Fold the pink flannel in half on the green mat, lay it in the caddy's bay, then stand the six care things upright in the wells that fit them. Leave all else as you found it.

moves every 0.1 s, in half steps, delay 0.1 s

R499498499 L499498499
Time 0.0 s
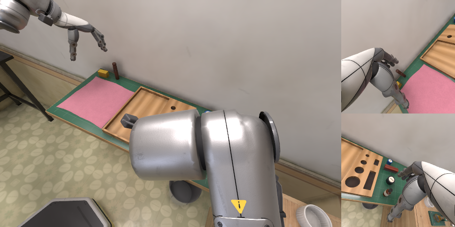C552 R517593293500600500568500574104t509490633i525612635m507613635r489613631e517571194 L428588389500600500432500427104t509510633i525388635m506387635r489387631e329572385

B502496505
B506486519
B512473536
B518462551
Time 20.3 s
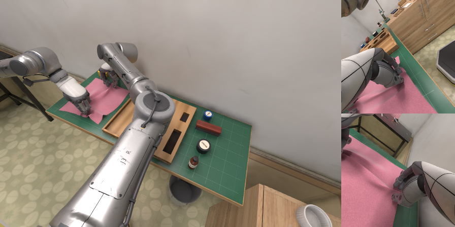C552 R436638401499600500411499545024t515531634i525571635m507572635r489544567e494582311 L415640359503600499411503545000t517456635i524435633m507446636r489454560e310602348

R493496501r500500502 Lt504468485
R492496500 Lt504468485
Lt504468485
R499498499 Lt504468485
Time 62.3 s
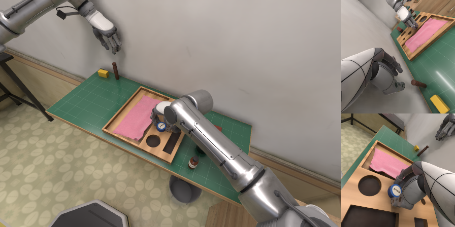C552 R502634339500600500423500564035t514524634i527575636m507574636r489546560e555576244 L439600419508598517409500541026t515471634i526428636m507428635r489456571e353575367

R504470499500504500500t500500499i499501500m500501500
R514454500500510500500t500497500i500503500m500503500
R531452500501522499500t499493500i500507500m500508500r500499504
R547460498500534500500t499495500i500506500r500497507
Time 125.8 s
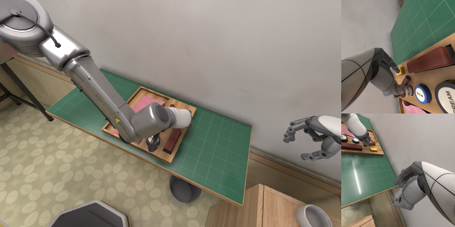C552 R598593298500600500473500596039t514523634i526578636m507579635r489543571e555548205 L515627341489576564401494490021t514476634i516424636m507453580r489457571e422545339

Lt500501500i500502500
Lt500499500i500501500
Lt500496499i500504499
L497506503t500499500i499500500
L497518508t500499500i500501500
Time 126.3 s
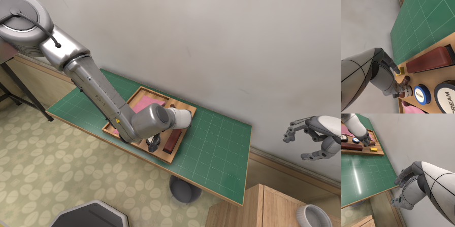C552 R598593298500600500473500596039t514523634i526578636m507579635r489543571e555548205 L515627341489576564401495490016t515473634i517428635m507453580r489457571e423544339

L496524513t500494499i501506499m500500499r500500499
L494526514t500499500i500499500m500500501r500500501
L496522513m500500501r500500501
L497516508r500500501
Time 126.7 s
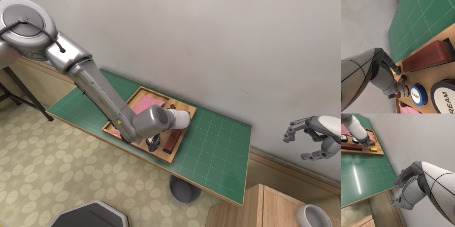C552 R598593298500600500473500596039t514523634i526578636m507579635r489543571e555548205 L515632344489576564401494490010t515469633i517432635m507453580r489457571e422548340

L497510503
L497504500500502500500
hold
hold
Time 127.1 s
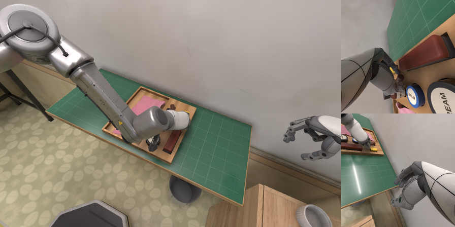C552 R598593298500600500473500596039t514523634i526578636m507579635r489543571e555548205 L515634345490576564401495490014t515471634i516428635m507453581r489457572e422551341

Lt500499500i500501500
Lt500496500i500504500
hold
Lt501496500i501504500
L494502500i501505500
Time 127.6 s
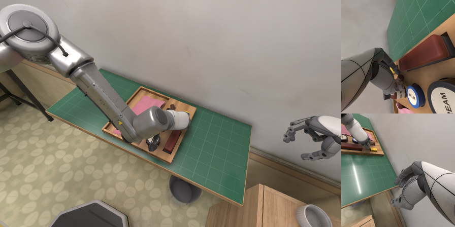C552 R598593298500600500473500596039t514523634i526578636m507579635r489543571e555548205 L515634345490576564401495491011t515468634i516430635m507453581r489457572e422551341

Lt501497501i501506500
Li501506500
Lt500497500i500502499
Lt501495500
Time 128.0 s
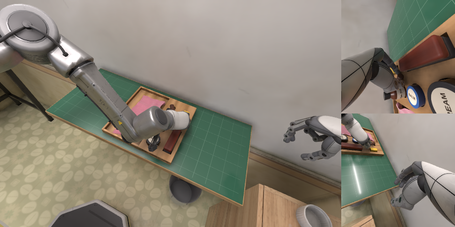C552 R598593298500600500473500596039t514523634i526578636m507579635r489543571e555548205 L515634345490576564401495491007t516465635i516431637m507453581r489457572e422551341

Lt500495499i501509498m500500499r500500499
Lt501493498i502513498m500500497r500500497
Li502513497m500500496
Lt500494498m500500496r500500497
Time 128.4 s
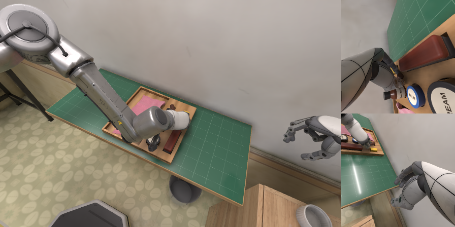C552 R598593298500600500473500596039t514523634i526578636m507579635r489543571e555548205 L515634345490576564401495491005t516463635i516431637m507453579r489457571e422551341

Lt500493498m500500497r500500497
Lt500492497i502514496m500500497
Lt501491497m500500497r500499497
Lt501490497i503516496m500500497
